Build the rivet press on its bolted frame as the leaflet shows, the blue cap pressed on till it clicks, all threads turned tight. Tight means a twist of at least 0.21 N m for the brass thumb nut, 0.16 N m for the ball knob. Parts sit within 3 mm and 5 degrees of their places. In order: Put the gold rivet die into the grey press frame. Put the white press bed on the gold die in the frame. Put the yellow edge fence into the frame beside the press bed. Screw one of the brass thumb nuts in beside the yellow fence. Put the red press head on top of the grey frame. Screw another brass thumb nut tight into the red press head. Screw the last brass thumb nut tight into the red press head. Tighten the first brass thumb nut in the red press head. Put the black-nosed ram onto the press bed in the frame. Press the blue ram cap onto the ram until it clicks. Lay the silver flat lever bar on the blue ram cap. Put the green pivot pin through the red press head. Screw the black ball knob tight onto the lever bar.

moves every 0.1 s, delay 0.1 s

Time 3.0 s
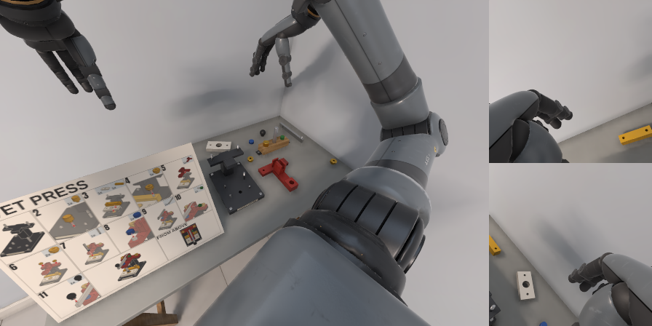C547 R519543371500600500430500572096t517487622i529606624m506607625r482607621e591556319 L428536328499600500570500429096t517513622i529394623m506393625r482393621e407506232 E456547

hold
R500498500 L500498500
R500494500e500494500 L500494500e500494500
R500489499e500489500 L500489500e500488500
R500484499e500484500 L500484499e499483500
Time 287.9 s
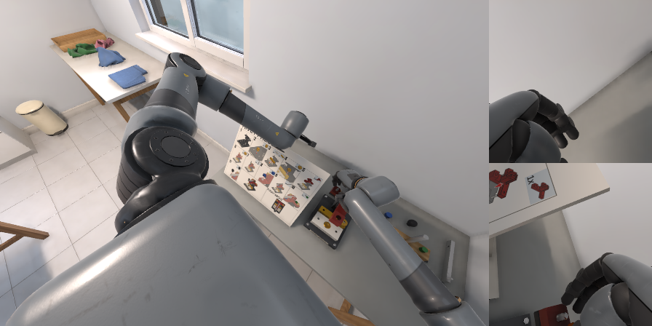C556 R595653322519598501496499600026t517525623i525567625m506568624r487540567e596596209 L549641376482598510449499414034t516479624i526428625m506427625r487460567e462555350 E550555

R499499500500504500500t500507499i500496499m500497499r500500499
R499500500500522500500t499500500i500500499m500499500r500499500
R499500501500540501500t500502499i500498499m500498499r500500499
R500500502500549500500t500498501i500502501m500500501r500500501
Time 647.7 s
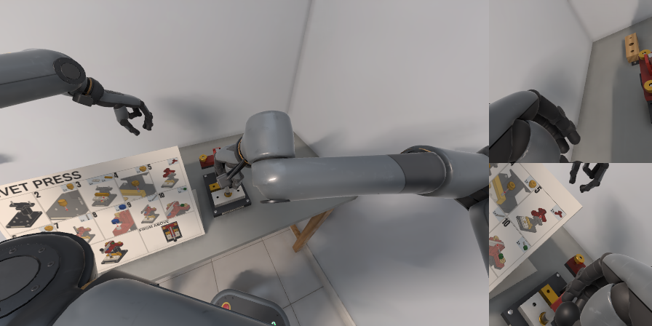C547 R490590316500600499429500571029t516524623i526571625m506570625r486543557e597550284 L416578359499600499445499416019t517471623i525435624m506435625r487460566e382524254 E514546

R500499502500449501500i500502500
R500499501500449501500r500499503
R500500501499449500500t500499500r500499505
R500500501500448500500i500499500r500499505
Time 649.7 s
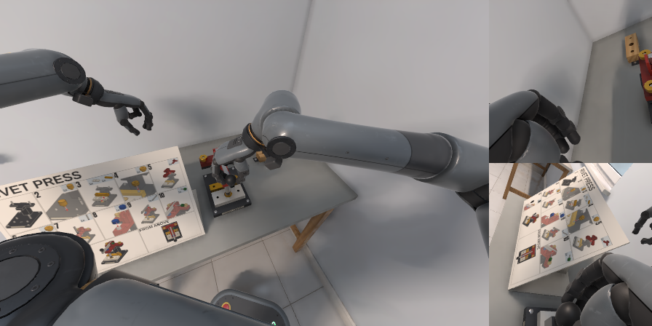C547 R490590316500600500403500524024t517527623i525568624m506567624r487540560e599549283 L416578359499600499445499416019t517471623i525435624m506435625r487460566e383524254 E514546

R499499499500552501500t503517495i499489497r500501498
R498499499501552500500t503514497i499491498m500493498
R498499499501550500500t502510498i499493499m500495499r500501499
R498499499501534500500t501504499i500497499m500498499r500500501
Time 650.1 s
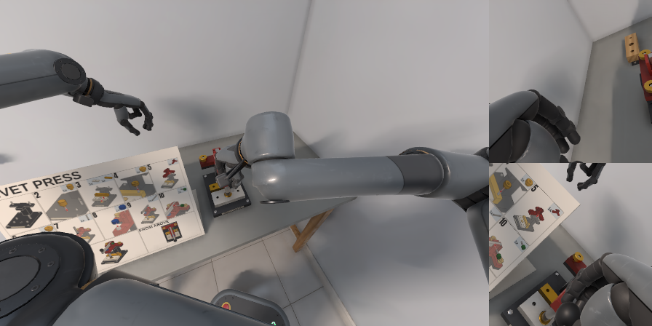C547 R490590316499600499446500584024t517527623i525568624m506566624r487541557e595551286 L416578359499600499445499416019t517471623i525435624m506435625r487460566e382524253 E514546

R500499500501512500500t499500500i500500499m500501500
R501499500500484499500t500499500i500501500
R502499500500460499500t500499500i500502500m500502500
R502499500500449500500t500498500i500502500m500503500
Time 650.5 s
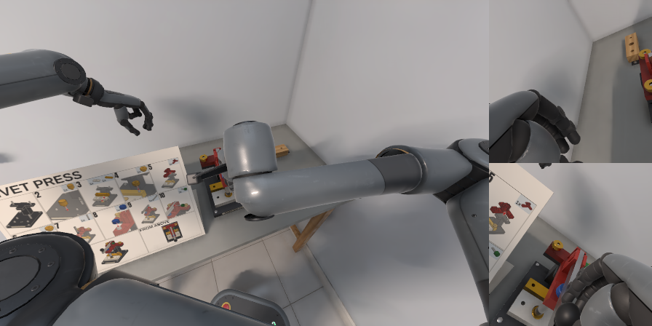C547 R490590316499600499464501593027t516525623i526569624m506568624r487541558e591550288 L416578359499600499445499416019t517471623i525435624m506435625r487460566e383524254 E514546

R502500500500448501500t500497500i500503500m500504500
R501500500500449501500i500503500
R500500501500449501500i500502500
R500499502500449501500
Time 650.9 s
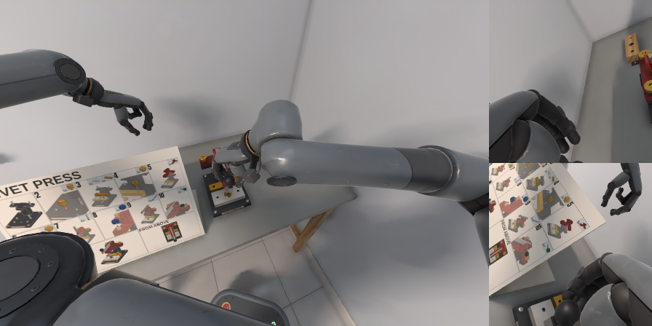C547 R490590316500600500410500543033t516523623i526573625m506571624r487541558e599552283 L416578359499600499445499416019t517471623i525435624m506435625r487460566e382524254 E514546

R500499501500448500500t500499500i500499500m500501500r500499503
R500499501500447500500i500499500r500499505
R499500501499447500500t500499500r500499505
R499500500499447500500r500500504
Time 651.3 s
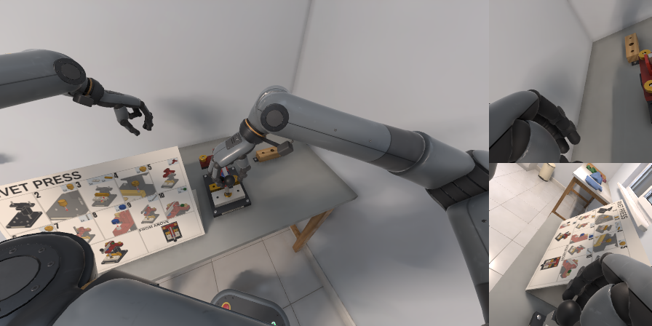C547 R490590317499600501405499468035t516522623i526573625m506572624r487540561e591555288 L416578359499600499445499416019t517471623i525435624m506435625r487460566e382524253 E514546

R499500500500449499500t500501500i500498500m500498500r500500504e456495517
R500500500500465499500t500504500i500495500m500495500
hold
Rt500504500i500496500m500496500
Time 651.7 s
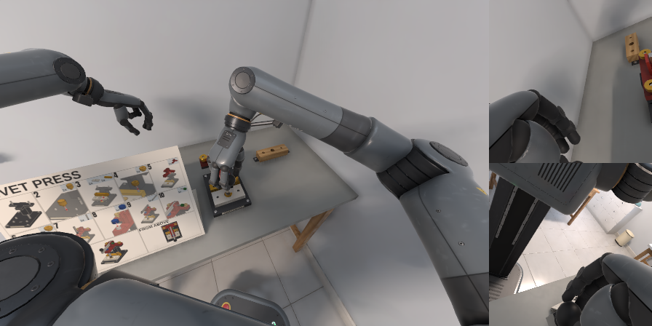C547 R490590317499600500447499416032t516523623i526571625m506571624r487540566e575555294 L416578359499600499445499416019t517471623i525435624m506435625r487460566e383524253 E514546

Rt501505499i500497499m500498499
Rt502515496i499493498m500494497r500500497
Rt503523493i499489497m500491496
Rt502521493r500500497
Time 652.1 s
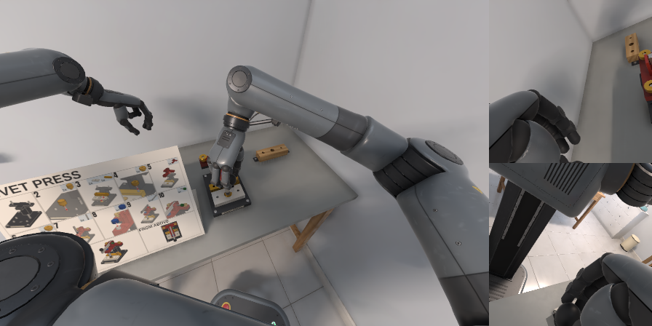C547 R490590317499600500448499415025t517526623i525568624m506568624r487540566e574555295 L416578359499600499445499416019t517471623i525435624m506435625r487460566e382524253 E514546

Rt502521494i499488497m500490497r500500497
Rt502519494r500500497
R500499499500508500500t502518495i499489497
R500499499501528500500t502515496i499491498m500492498r500500497
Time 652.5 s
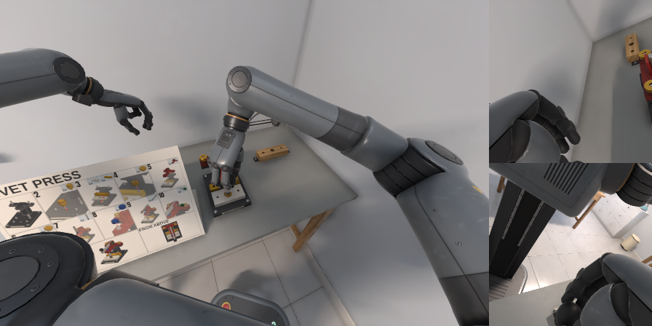C547 R490590317499600500448499415023t516528623i525568624m506567624r487540562e574555295 L416578359499600499445499416019t517471623i525435624m506435625r487460566e383524253 E514546

R501499500501545500500t502513497i499493498m500494498
R502499499500551501500t502511498i500494499m500495499r500501497
R502500499500552501500t502509498e540492480
R500500499500552501500t502508498i500495499m500496499r500501498
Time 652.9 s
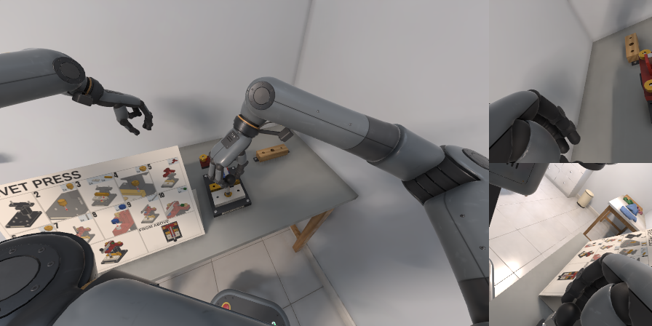C547 R490590317500600500410500456024t516527623i525568624m506567624r487541559e588555290 L416578359499600499445499416019t517471623i525435624m506435625r487460566e383524254 E514546

R499500499500552501500t502507499i500496499m500497499r500501499
R500500498500551501500t501506499r500501499
R500499498500550500500r500501499
R499500499500551500500
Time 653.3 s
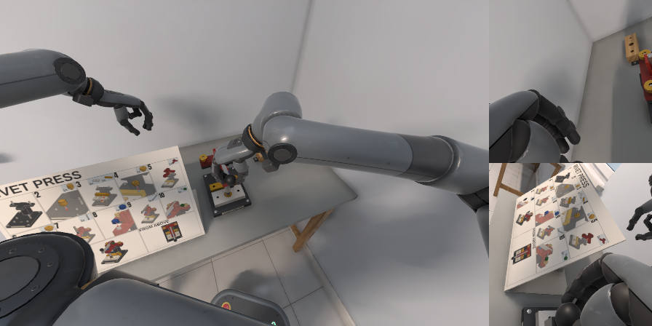C547 R490590316499600500405500530025t516526623i525568624m506567624r487542557e600549283 L416578359499600499445499416019t517471623i525435624m506435625r487460566e383524254 E514546

R498500499501551500500t502506499
R498499499501552500500
R499499500501546500500t501504499i500498499m500498499
R500499500501528500500t500501500i500499500m500499500
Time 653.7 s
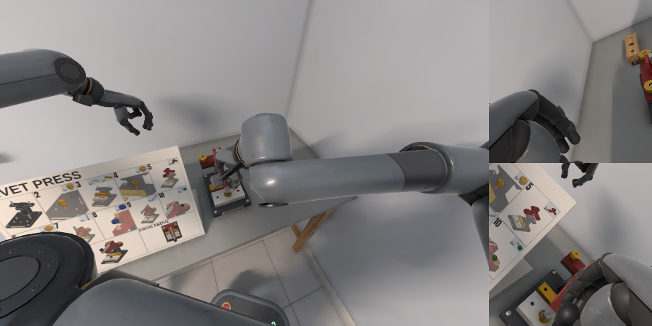C547 R490590316499600499451501587025t516526623i525568624m506568624r486543556e594547286 L416578359499600499445499416019t517471623i525435624m506435625r487460566e383524254 E514546

R501499500501503500500t500499500i500501500m500501500
R501500500500476500500t500499500i500501500m500502500
R502500500500457500500t500498500i500502500m500502500
R502500500500448500500t500498500i500503500m500503500
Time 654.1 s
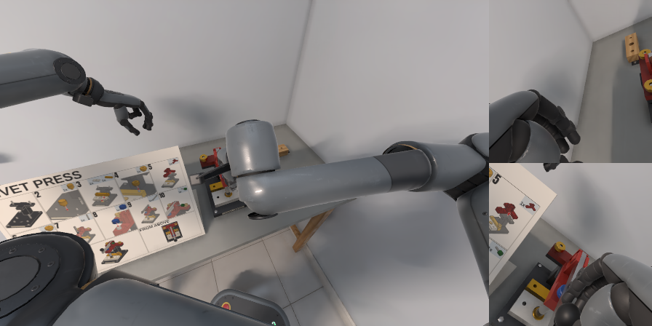C547 R490590316499600499459500591028t516525624i526569625m506569625r486543556e593548287 L416578359499600499445499416019t517471623i525435624m506435625r487460566e383524254 E514546

R502500501500447500500t500497500i500504500m500503500
R501500501500448500500
R500499501500449500500i500501500
R500499501500449501500t500498500i500499500m500501500r500499504
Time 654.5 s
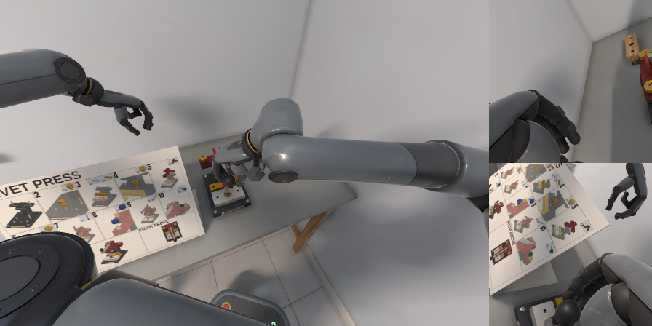C547 R490590316500600500407500537034t516522623i526573625m506572625r486543556e600549283 L416578359499600499445499416019t517471623i525435624m506435625r487460566e383524254 E514546

R500499501500448501500i500499500r500498506
R500500501499448500500t501499500r500497507
R499500500499447500500r500499505e459507521
R499500500500447500500r500500503
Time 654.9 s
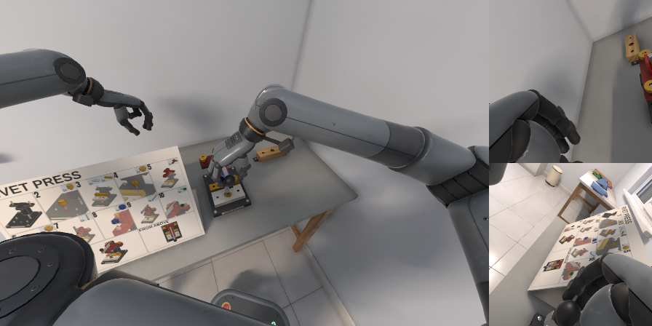C547 R490590317499600500407499463036t516521623i526573625m506573625r487540562e590554288 L416578359499600499445499416019t517471623i525435624m506435625r487460566e382524253 E514546

R499500500500452499500t500503500i500497500m500497500r500500504
R499500500500471499500t500505500i500495500m500495500r500500503
Rm500495500
Rt501500500i500499500m500500499
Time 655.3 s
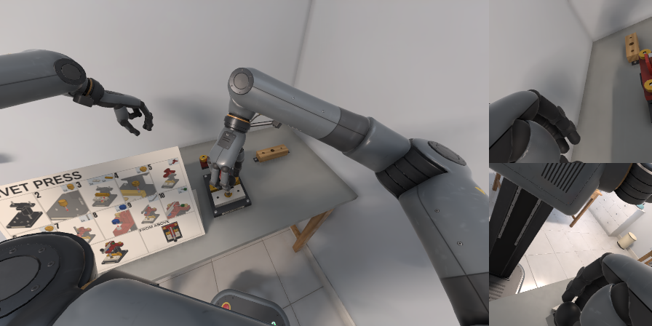C547 R490591317498600500448499415032t517523623i526571625m506571625r487540566e575555295 L416579359499600499445499416019t517471623i525435624m506435625r487460566e383524253 E514546

R502500499500506499500t501508498i500496499m500497499r500500499
R501500499500525499500t501516496i499493498m500494498r500500497e523498493
R501500500500543500500t501512498m500494499
R502500499500550500500t501512497i499493498m500494498r500500497
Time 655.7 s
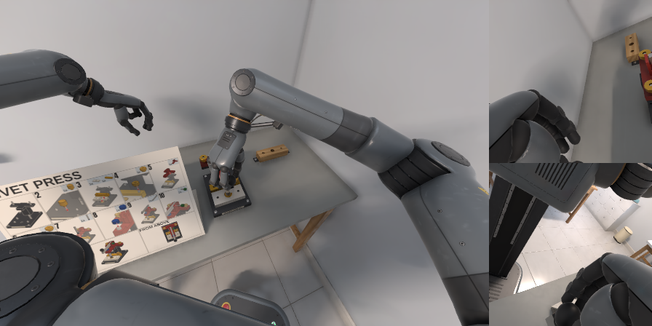C547 R490591317500600500435500424025t517527623i525569624m506568624r487540566e578554293 L416579359499600499445499416019t517471623i525435624m506435625r487460566e383524253 E514546

R502500499500552500500t502513496i499492498m500493497r500500497e542489480
R500500499500553501500t502515496m500492497r500500497
R499499499500552501500t503517495i499490498m500491497r500500497
R499499498500550501500t503518495r500500497
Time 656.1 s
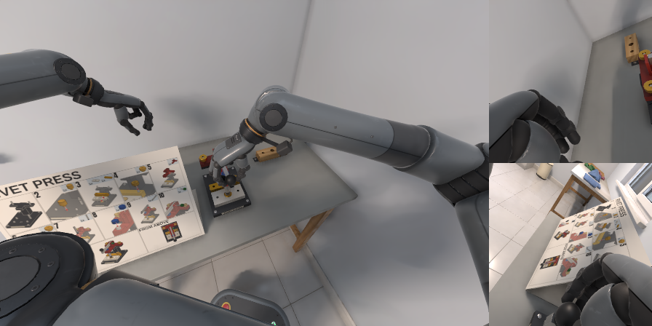C547 R490590317500600500401500489024t516527623i525568624m506567624r487540562e595550286 L416578359499600499445499417019t517471623i525435624m506435625r487460566e382524254 E514546

R499500498501548501500t503519495i499489498e507501494
R499500498501549500500t503517495i499490497r500501497e499511502
R499500499500551500500t503515496i499491498m500492498
R498499499500552500500t502512497i499493498m500493498
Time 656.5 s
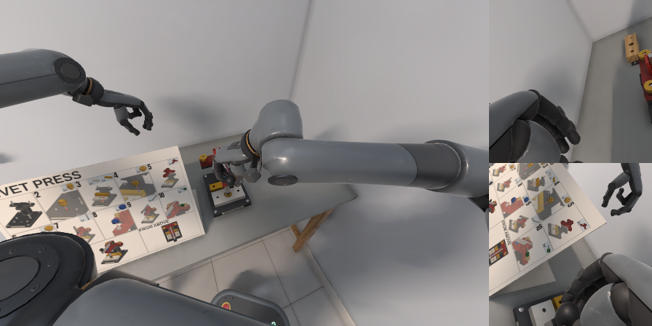C547 R490590316500600499419500558024t516528623i525568625m506567624r487540559e599548283 L416578359499600499445499416019t517471623i525435624m506435625r487460566e382524254 E514546

R498499499501550500500t502509498i500495499m500495499r500501499
R499499500501533500500t500504499i500498499m500498499r500500501
R500499500501512500500t499500500i500500499m500500499
R501500500501484500500t500499500i500501500m500501500r500499501
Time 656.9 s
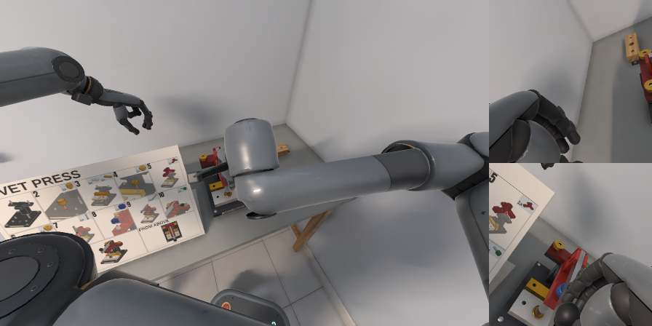C547 R490589316499600499471501596025t517527623i525568625m506567624r487542557e590547289 L416577359499600499445499416019t517471623i525435624m506435625r487460566e383524253 E514546

R502500500500461500500t500499500i500502500m500502500
R503500500500450500500t500498500i500502500m500503500
R502500501500447500500t500497500i500503500m500504500
R501500501500448500500e510497493 Le499500500
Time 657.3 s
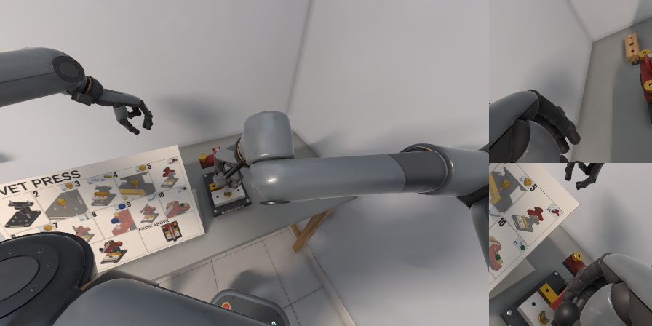C547 R490590316499600499433500574029t517525623i526571624m506570624r487541558e597549284 L416577359499600499445499416019t517471623i525435624m506435625r487460566e382524254 E514546

R500499501500449500500m500501500
R500499501500449501500
R500499501500448501500m500499500
R500499501500447500500t500499500r500500502
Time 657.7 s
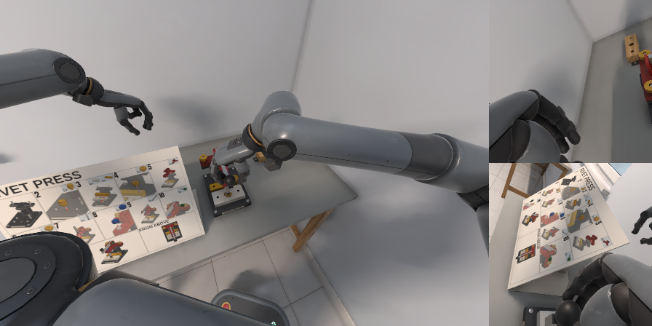C547 R490590316500600500400500507034t517522623i526573624m506572624r487541558e598550284 L416578359499600499445499416019t517471623i525435624m506435625r487460566e382524254 E514546

R499500500499447500500r500500503
R498500500499447500500
R499500500500449500500t500501500i500499500r500500507e454498518
R500500500500465499500t500504500i500496500m500496500 Le501498500
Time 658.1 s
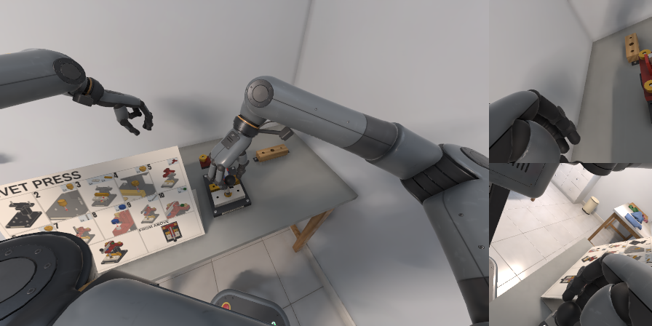C547 R490591317499600500425499434034t516522623i526573624m506572624r487541561e582555292 L416578359499600499445499416019t517471623i525435624m506435625r487460566e382524253 E514546

hold
Rt500504500i500496500
Rt501505499
Rt502515496i499493498m500494498r500500497
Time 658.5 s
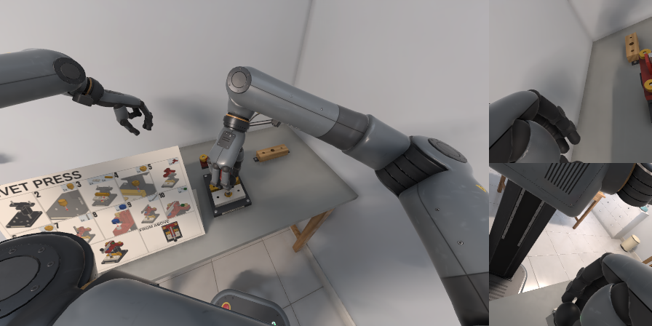C547 R490591317499600500448499414027t516525623i526569624m506568624r487541567e574553295 L416578359499600499445499416019t517471623i525435624m506435625r487460566e383524254 E514546

Rt502518495i499492498m500492497
R500499500500501500500m500492497
R500499499500517500500t502515496r500500497
R501499499500539500500i499492498
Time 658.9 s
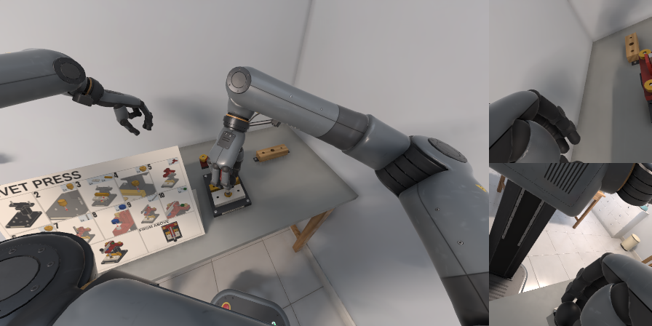C547 R490591317499600500448499415024t516528623i525568624m506568624r487541564e575553295 L416578359499600499445499416019t517471623i525435624m506435625r487460566e383524253 E514546

R502499499501550500500t502516496i499491498m500491498r500500497
R502499499501552501500t502518495i499490498m500491497r500500497
R500499498500552501500
R499500498500552501500t503516496i499491498r500501497
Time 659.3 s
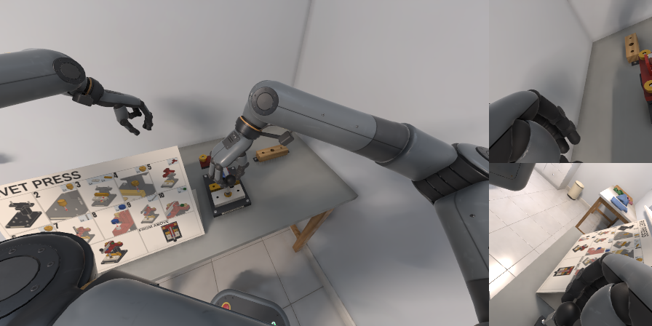C547 R490590317500600501407500464023t516528623i525568624m506567624r487541560e590553288 L416578359499600499445499417019t517471623i525435624m506435625r487460566e382524253 E514546

R499499499500551501500t503513497i499493498m500493498
R499500498500549501500t502510498i500495499m500495499r500501498e511499492
R499500498500549501500t502509498i500496499r500501499
R499500499500551500500t502508498m500496499r500501499e491504506 Le500500501
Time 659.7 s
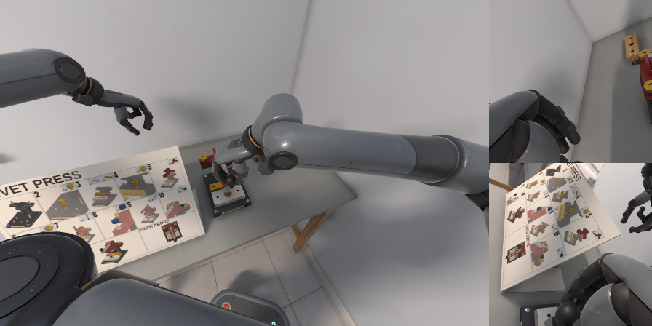C547 R490590316500600499407500537024t516527623i525568624m506567624r487542558e600549283 L416578359499600499445499416019t517471623i525435624m506435625r487460566e383524254 E514546

R498500499501552500500t502506499i500497499m500496499
R498500499501552500500t501505499m500497499
R499499500501539500500t500503500i500498500m500498500
R499499500501519500500t500501500i500500501m500500499
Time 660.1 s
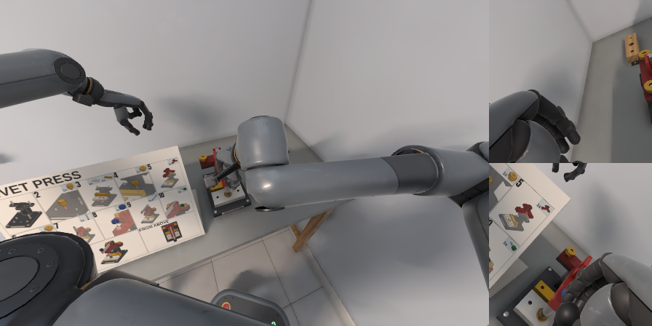C547 R490590316499600499465500594025t516527623i525568624m506567625r486543557e590549289 L416578359499600499445499416019t517471623i525435624m506435625r487460566e383524254 E514546

R500500500500492500500t500499500i500501500m500501500
R501500500500466500500i500502500m500502500
R502500500500452500500t500498499i500503499m500503500e530500482
R502500500500448500500t500497500i500504500m500504500
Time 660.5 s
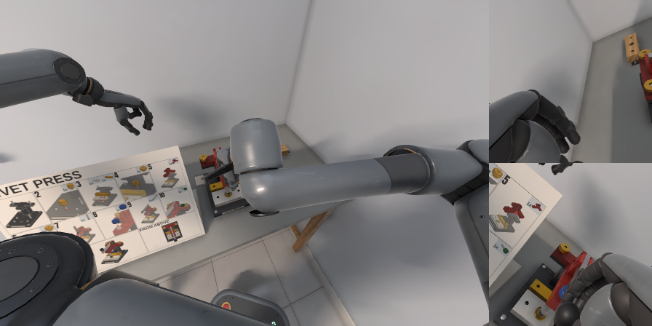C547 R490590316499600499452500588028t516525624i526569625m506569625r486543557e594550287 L416578359499600499445499416019t517471623i525435624m506435625r487460566e383524254 E514546

R501499501500448500500
R500499501500449501500
R500499501500449501500t500498500r500498504
R500499501500449501500r500499505
